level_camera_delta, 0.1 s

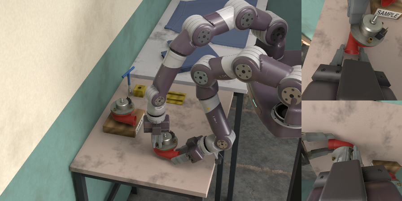R -9 1190 1355, 0 100 0, -100 0 0, 13. L 69 1242 1336, -74 61 27, 35 1 94, 46. Base. Camera 1269, -2 59 81, 100 3 0

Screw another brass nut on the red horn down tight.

R498501501500525500487 L500500500501500500492 B500500500
